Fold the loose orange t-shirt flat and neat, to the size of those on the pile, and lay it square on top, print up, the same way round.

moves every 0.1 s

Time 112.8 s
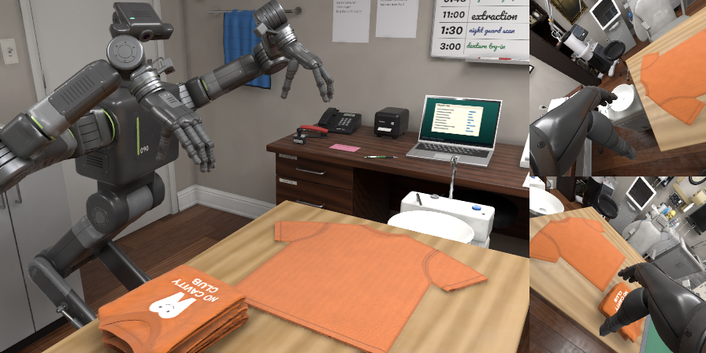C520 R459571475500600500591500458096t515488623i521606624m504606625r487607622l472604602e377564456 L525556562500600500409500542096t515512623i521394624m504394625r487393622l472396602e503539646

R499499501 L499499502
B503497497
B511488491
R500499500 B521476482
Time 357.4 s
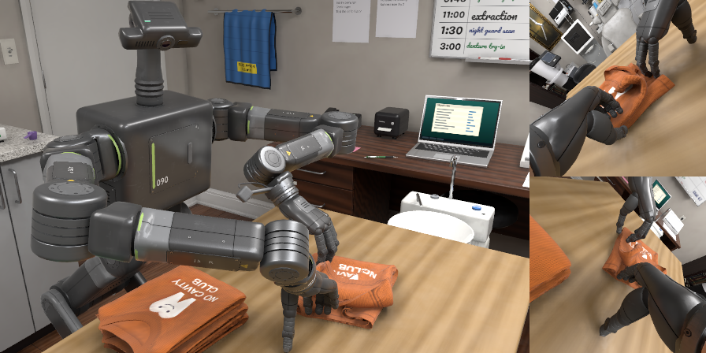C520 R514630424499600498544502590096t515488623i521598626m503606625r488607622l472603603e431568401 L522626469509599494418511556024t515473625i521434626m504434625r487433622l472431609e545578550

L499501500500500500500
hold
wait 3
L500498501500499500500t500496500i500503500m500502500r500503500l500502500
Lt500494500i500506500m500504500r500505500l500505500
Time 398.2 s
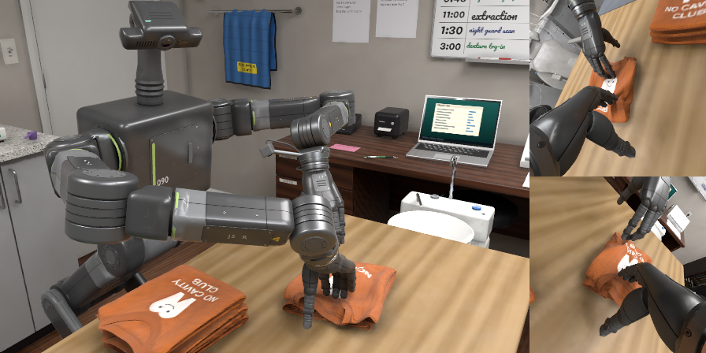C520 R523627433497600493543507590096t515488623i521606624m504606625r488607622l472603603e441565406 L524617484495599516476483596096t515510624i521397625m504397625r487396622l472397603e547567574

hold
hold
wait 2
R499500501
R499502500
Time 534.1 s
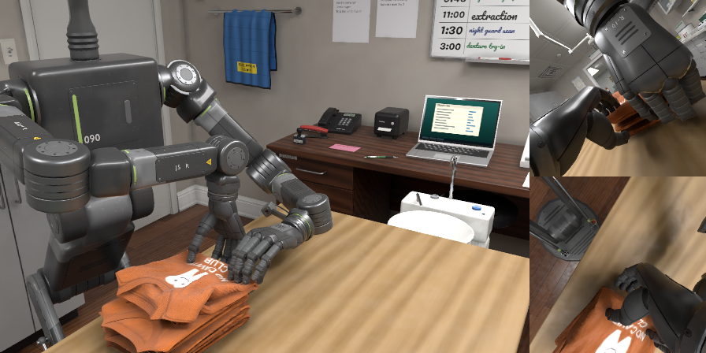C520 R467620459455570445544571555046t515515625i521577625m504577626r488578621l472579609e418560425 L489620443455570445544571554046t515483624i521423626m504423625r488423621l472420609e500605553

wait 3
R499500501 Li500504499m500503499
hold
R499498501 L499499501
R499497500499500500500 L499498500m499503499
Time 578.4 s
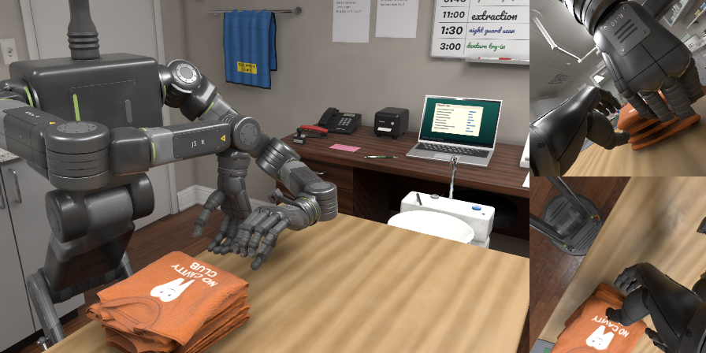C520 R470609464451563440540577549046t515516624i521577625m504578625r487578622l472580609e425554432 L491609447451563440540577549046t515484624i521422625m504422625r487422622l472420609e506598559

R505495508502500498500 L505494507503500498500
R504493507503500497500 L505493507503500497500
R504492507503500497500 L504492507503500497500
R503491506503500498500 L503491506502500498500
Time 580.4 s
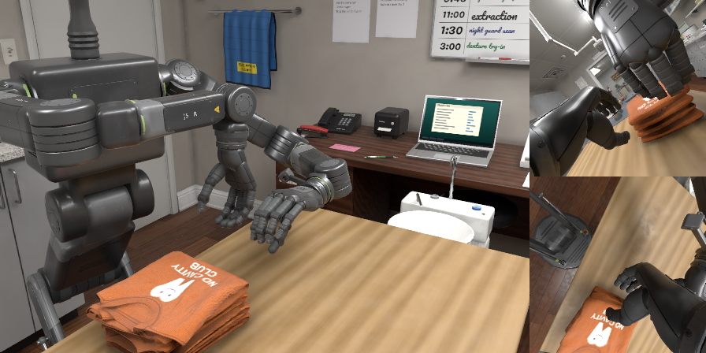C520 R472596466453574453553567552046t515516624i521577625m504578625r487578622l472580609e422544428 L499603449456571444544571555046t515484624i521422625m504422625r487422622l472420609e512590560

R494486491502506498500 L505500492500499500500
R494485490502507497500 L505498491500498500500
R494487489502507497500 L505498490500498499500
R493489488503508498500 L505499490500498499500
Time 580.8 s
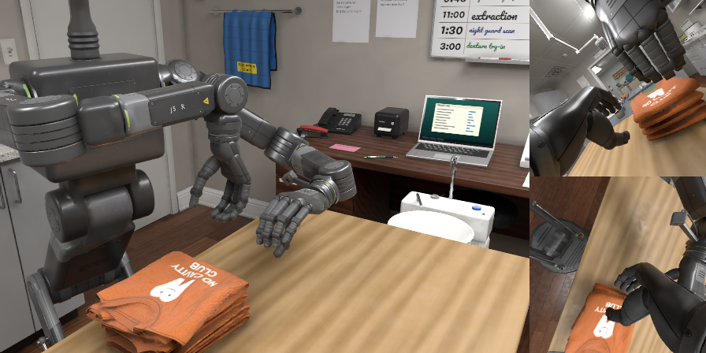C520 R470591462451577459561563548046t515516624i521577625m504578625r487578622l472580609e418542424 L502603445458571444543571556046t515484624i521422625m504422625r487422622l472420609e512590557

R493491487503508498500 L505499490500498500500
R493493486502509497500 L506499490500498500500
R493494485501511496500 L506498489500498500500
R493495483501512496500 L505498489500498500500
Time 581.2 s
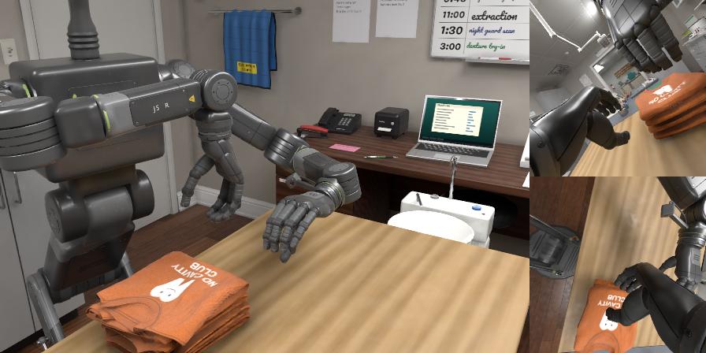C520 R468588456450581469570559541046t515516624i521577625m504578625r487578622l472580609e412541418 L505603440459571443541571558046t515484624i521422625m504422625r487422622l472420609e512590553

R493495481501512497500 L505499489500498500500
R493495480501512497500 L505499489500498499500
R493495479501512496500 L505499488500498499500
R493496478501512496500 L505499488500498500500
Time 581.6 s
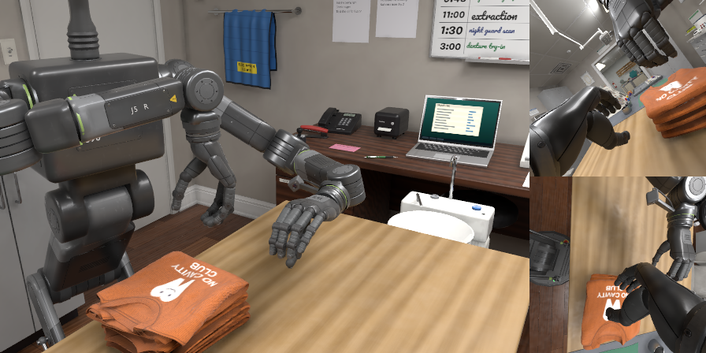C520 R466587450449583477577556531046t515516624i521577625m504578625r487578622l472580609e405542413 L507603436460571442540571559046t515484624i521422625m504422625r487422622l472420609e511590548

R494496476501512496500 L505499488500498500500
R494496475501513496500e480497489 L505498487500498500500
R494496475501513496500 L505498487500498500500
R495497476501512497500 L504499488500498500500
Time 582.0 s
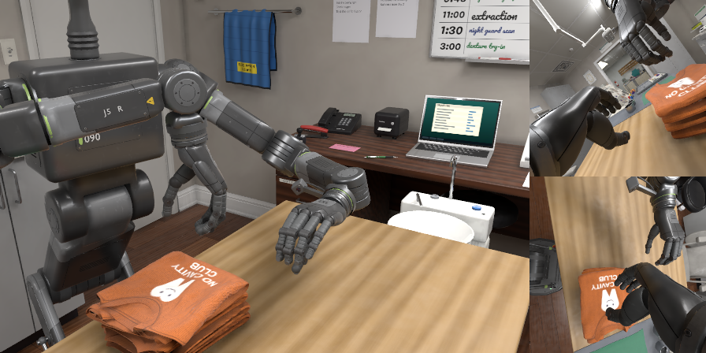C520 R464586439451586489585550515046t515516624i521577625m504578625r487578622l472580609e397541409 L510603430461571441538571560046t515484624i521422625m504422625r487422622l472420609e511589543

R496497476501512497500 L504499488500497499500e501496490
R496497477501513496500 L504499488
R496497477501513496500 L504500488500498500500
R496498478501512496500 L503500488500498500500
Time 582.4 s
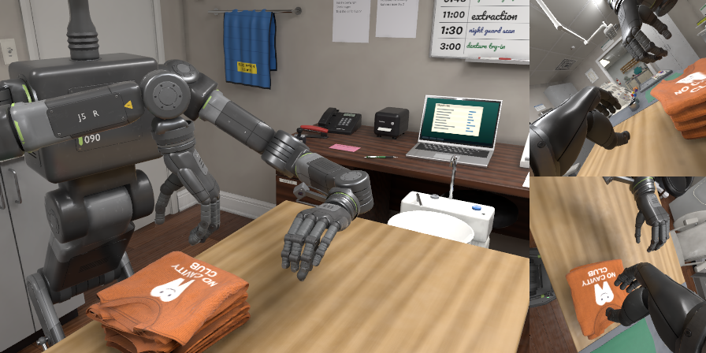C520 R463585430454589499589546501046t515516624i521577625m504578625r487578622l472580609e390542406 L512603425463571440536571561046t515484624i521422625m504422625r487422622l472420609e510588538

R497499479501512496500e487507495 L503501487500498500500
R498500481500513497500 L503501487500498500500
R499501482499514498500 L503501488500498500500
R500502482499513498500 L503501488
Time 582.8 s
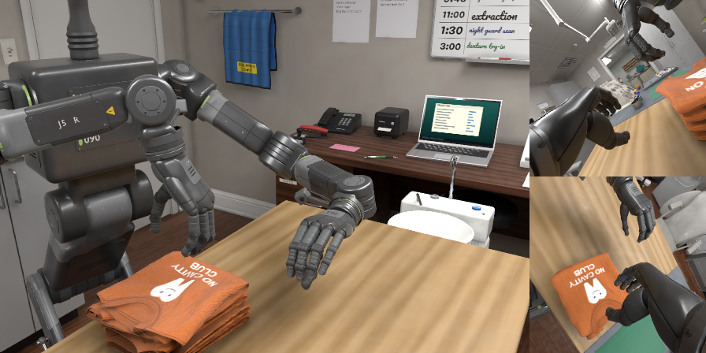C520 R462586422458591507589542484046t515516624i521577625m504578625r487578622l472580609e386544404 L514604420465571439534571562046t515484624i521422625m504422625r487422622l472420609e509587533

R500503483499513497500 L502502489500498499500
R501505483499513497500 L502502489500498499500
R502506483499513498500 L502501489499498500500
R503507484499512498500 L502501489499498500500
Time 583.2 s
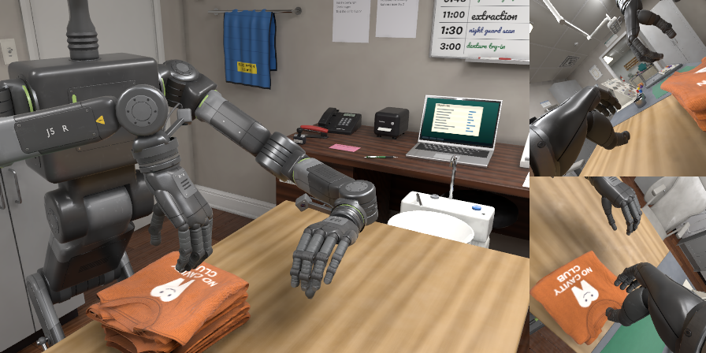C520 R463588415463592513586539468046t515516624i521577625m504578625r487578622l472580609e383545403 L515605415467571438533571562046t515484624i521422625m504422625r487422622l472420609e507586528

R503507485499511498500 L501502489500498500500
R503507486499511498500 L501502490
R503507487499511498500 L501501490500499500500
R504508488499510498500 L501501491500498500500
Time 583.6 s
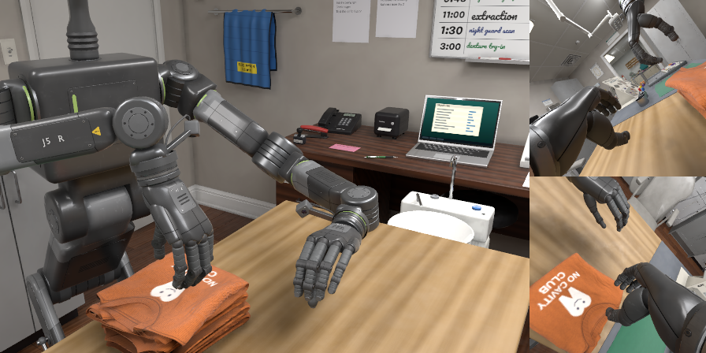C520 R465592409468593517581536454046t515516624i521577625m504578625r487578622l472580609e383547403 L516607410468571437532571563046t515484624i521422625m504422625r487422622l472420609e505585522

R504508488499510498500 L501501492
R504507489499509499500 L501501493
R503506490499508499500 L500501493500499500500
R503506492500507499500 L500501493
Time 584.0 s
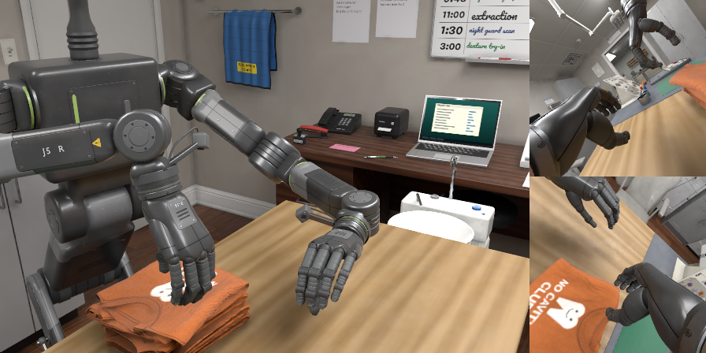C520 R467595404472594520575535444046t515516624i521577625m504578625r487578622l472580609e383548403 L516608407469571437531571564046t515484624i521422625m504422625r487422622l472420609e503584518

R503505493500507498500 L500500495500499499500
R502503496 L499499497
L499500500500499500500
R499499501
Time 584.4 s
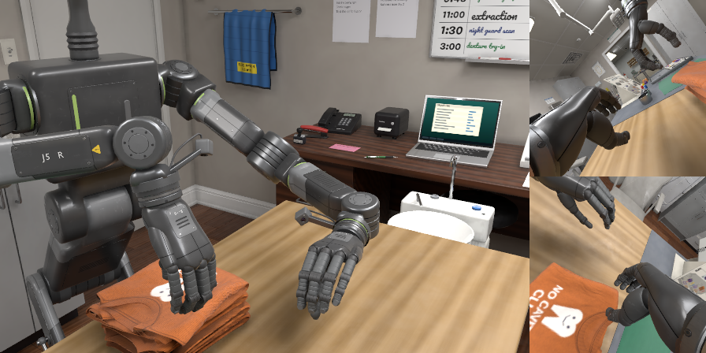C520 R468597403474594522573534441046t515516624i521577625m504578625r487578622l472580609e383549403 L516608405470571436531570564046t515484624i521422625m504422625r487422622l472420609e503583516

hold
L500498502
hold
hold
R500499502
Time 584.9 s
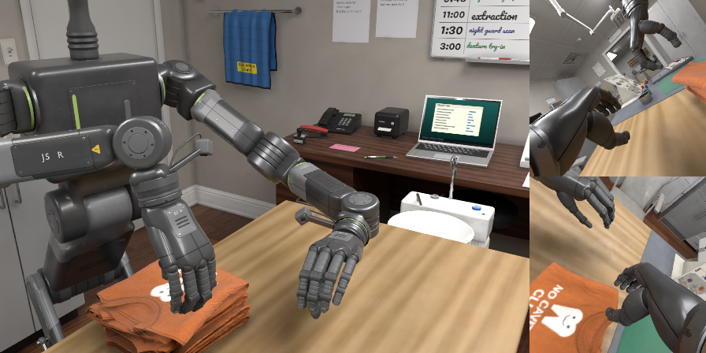C520 R468597403474594522573534441046t515516624i521577625m504578625r487578622l472580609e383549403 L517608406470571436530571564046t515484624i521422625m504422625r487422622l472420609e503583516

hold
hold
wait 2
Rt516506501i501510500m500504501r500501500
Rt541528493i502532495m500520503r499511501l499503499
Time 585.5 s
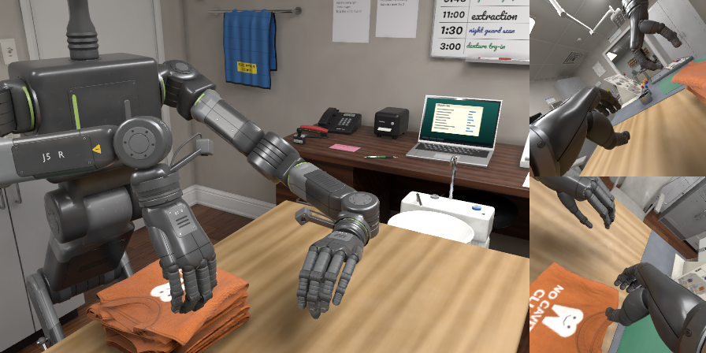C520 R468597403474594522573534441046t515516624i521578626m504578625r487578622l472580609e383549403 L517608406470571436530571564046t515484624i521422625m504422625r487422622l472420609e503583516

Rt552550477i504554481m500544498r498534498l496512497
Rt537565460i504549476m501560485r496552487l491530488
Rt499566454i504534477m501549480r496552476l490536480
Rt486544467i502514488l492528480
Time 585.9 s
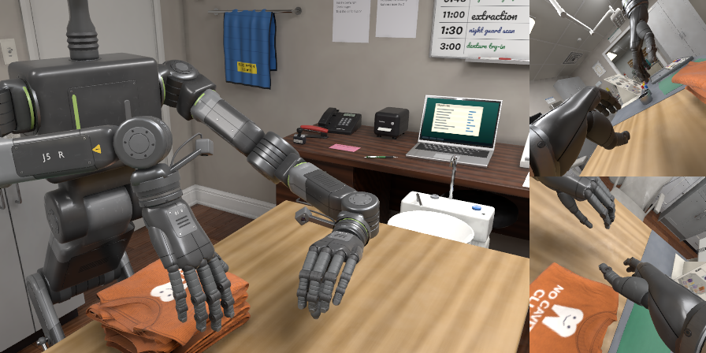C520 R468597403474594522573534441040t571583589i526636604m504639616r484629611l464608599e383549403 L517608406470571436530571564046t515484624i521422625m504422625r487422622l472420609e503583516

Rt488521483i501506494m500513488r499510492l497509493
Rt497505496i500494505m500503496l499502498
Rt502497503i498472514m500484509r501488509l501496504
Rt504494505i497453510m500455514r502467513l503483508
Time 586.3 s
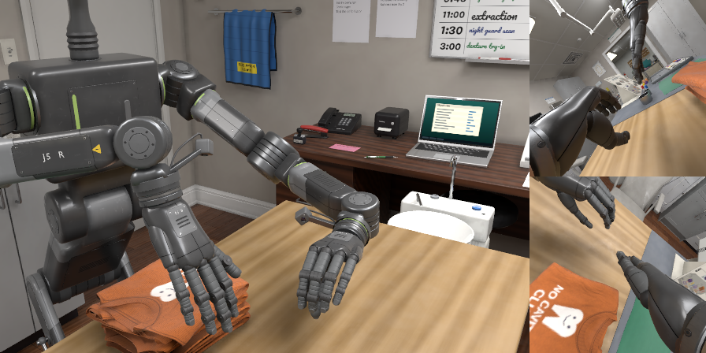C520 R468597403474594522573534441025t558604573i526638602m504649606r483639603l461618590e383549403 L517608406470571436530571564046t515484624i521422625m504422625r487422622l472420609e503583516

Rt504494505i497451499m500446505r503450506l506464508
Rt505495503i499467493m500455495r503453496l506458499
Rr502473493
Rt502498501m500490496r501490496l501487495
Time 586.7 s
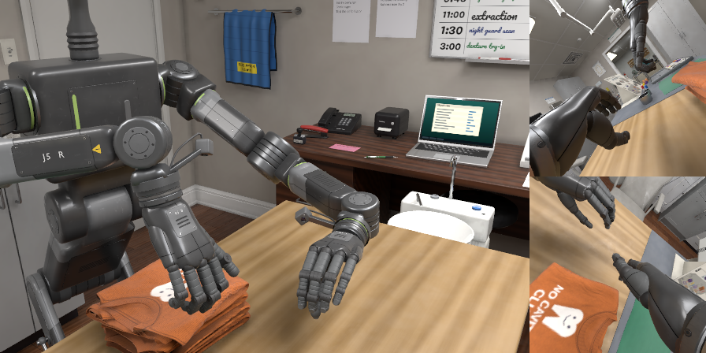C520 R468597403474594522573534441000t564597579i523582605m505587613r487583608l468574594e383549403 L517608406470571436530571564046t515484624i521422625m504422625r487422622l472420609e503583516

Rm500497498r500496498l500495497
Rl500497498
R500501501
R501505501
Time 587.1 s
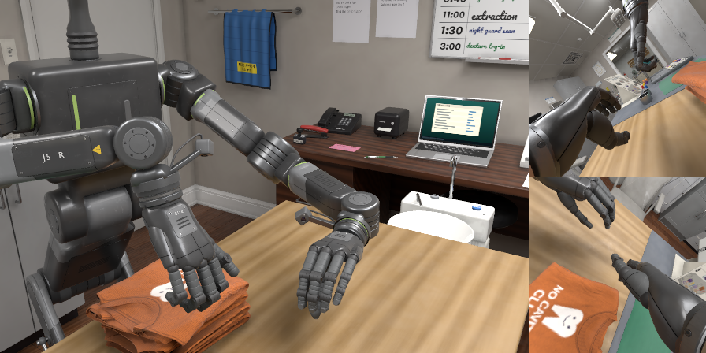C520 R468597403474594522573534441000t564596579i523581605m505584611r487579606l468569591e383549403 L517608406470571436530571564046t515484624i521422625m504422625r487422622l472420609e503583516

R502507501
R502508500
R502508500
R501509501
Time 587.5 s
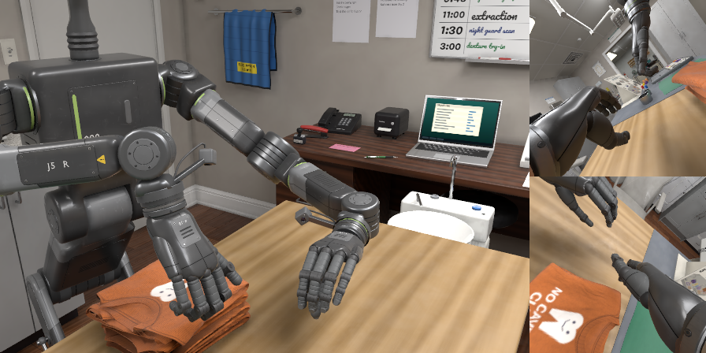C520 R469601403474594522573534441000t564596579i523581605m505584611r487579606l468569591e384551404 L517608406470571436530571564046t515484624i521422625m504422625r487422622l472420609e503583516

R501510501499500501500
R501510501e504501501
R502510501
R501510501
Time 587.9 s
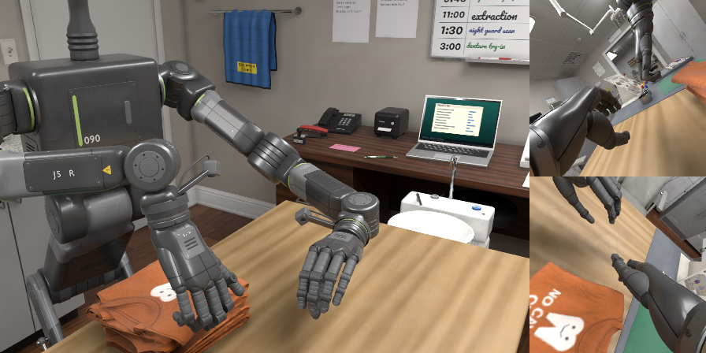C520 R470605403473594521573534441000t564596579i523581605m505584611r487579606l468569591e385552404 L517608406470571436530571564046t515484624i521422625m504422625r487422622l472420609e503584516

R500511502
R500512502
R500512502
R499513501 L499499501
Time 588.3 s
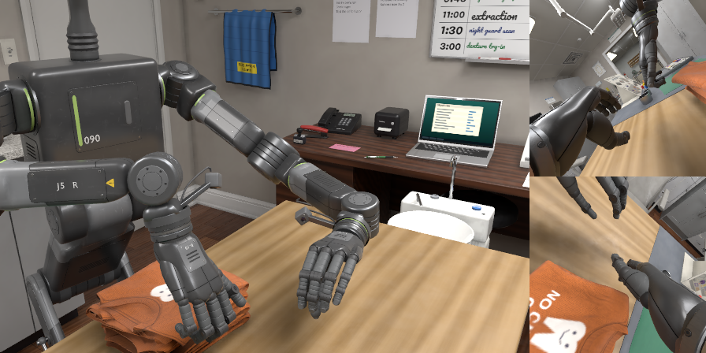C520 R470611403473594521573534441000t564596579i523581605m505584611r487579606l468569591e386555404 L517608406470571436530571564046t515484624i521422625m504422625r487422622l472420609e503583516

R498513501
R499512502
R499511503
R498510503
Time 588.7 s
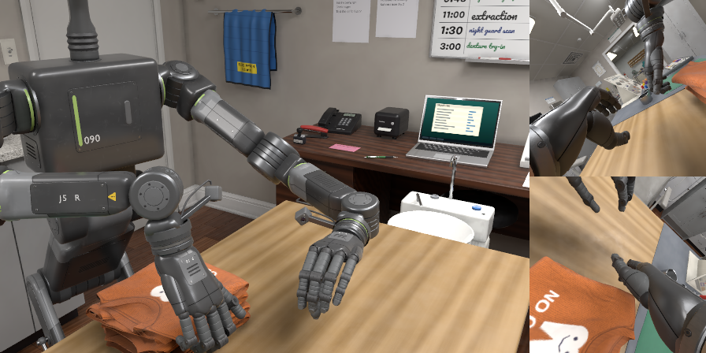C520 R470616404473594521573534441000t564596579i523581605m505584611r487579606l468569591e385558405 L517608405470571436530571564046t515484624i521422625m504422625r487422622l472420609e503583516

R497507503
R496505504
R494504506
R492503507
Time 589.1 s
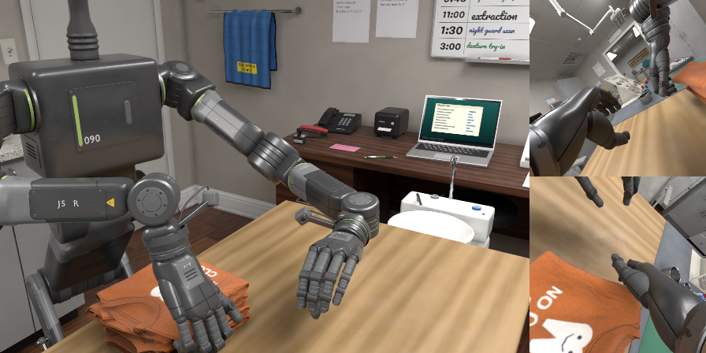C520 R468619405473594521573534441000t564596579i523581605m505584611r487579606l468569591e384559404 L517608406470571436530571564046t515484624i521422625m504422625r487422622l472420609e503583516

R491501507
R492499506
R494498505
R495496505
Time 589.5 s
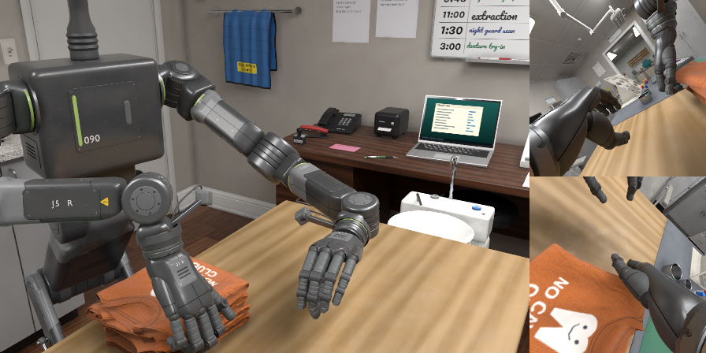C520 R465619407473594521573534441000t564596579i523581605m505584611r487579606l468569591e381560404 L517608406470571436530571564046t515484624i521422625m504422625r487422622l472420609e503583516

R496494504
R497493503
R498492502
R498492502
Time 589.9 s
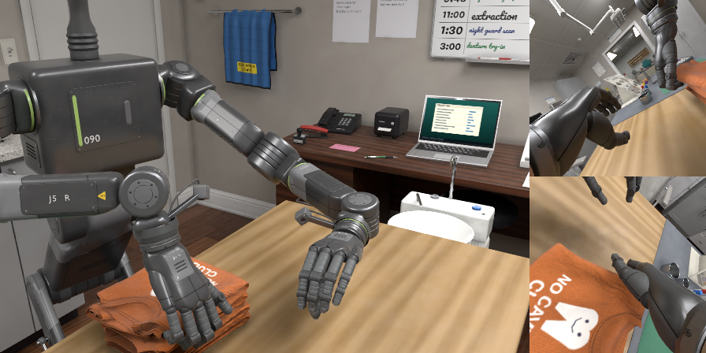C520 R464616408473594521573534440000t564596579i523581605m505584611r487579606l468569591e380559403 L517608405470571436530571564046t515484624i521422625m504422625r487422622l472420609e503583516

R498492502
R498493502e499493499
R498493502e499493499
R498493502
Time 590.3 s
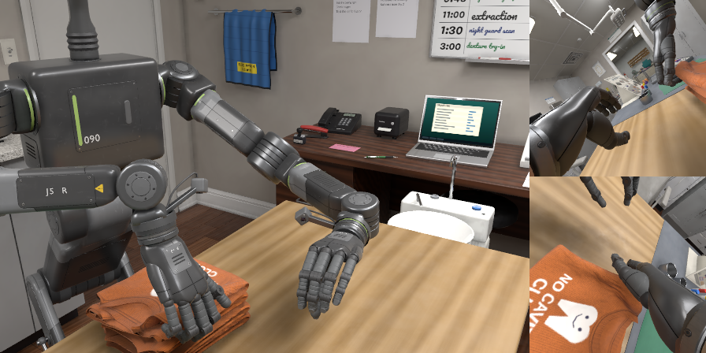C520 R464614409473594521573534441000t564596579i523581605m505584611r487579606l468569591e380556403 L517608405470571436530571564046t515484624i521422625m504422625r487422622l472420609e503583516

R497495503
R497496503
R496497504
R496498504
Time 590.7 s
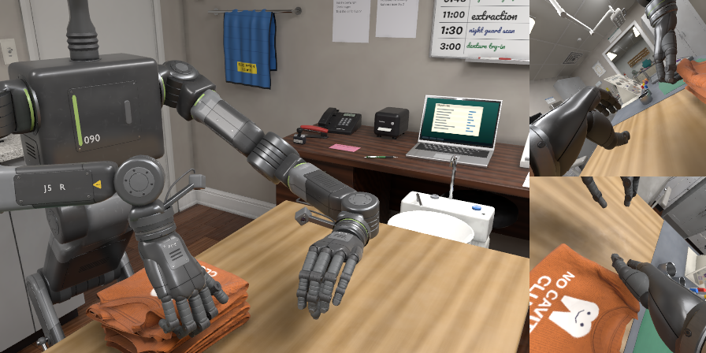C520 R463613410473594521573534441000t564596579i523581605m505584611r487579606l468569591e379556403 L517608405470571436530571564046t515484624i521422625m504422625r487422622l472420609e503583516

R495499504
R495499504
R495499504
R496499504
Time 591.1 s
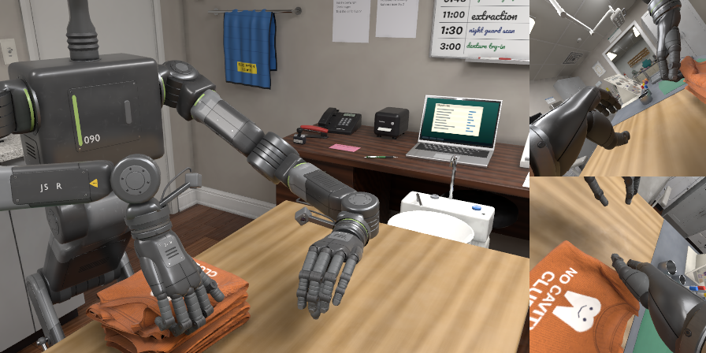C520 R461613411473594521573534440000t564596579i523581605m505584611r487579606l468569591e377556402 L517608405470571436530571564046t515484624i521422625m504422625r487422622l472420609e503583516

R496499504
R496499504
hold
hold
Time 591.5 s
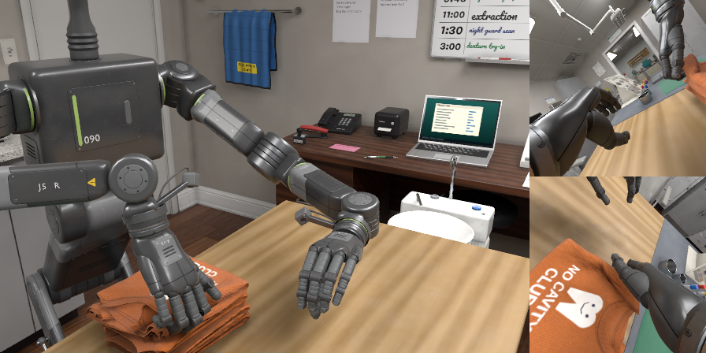C520 R460613412473594521573534441000t564596579i523581605m505584611r487579606l468569591e377556402 L517608406470571436530571564046t515484624i521422625m504422625r487422622l472420609e503583516

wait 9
R499500501500501499500
R498501502499501498500
R497502503498500497500
R497502503498500497500
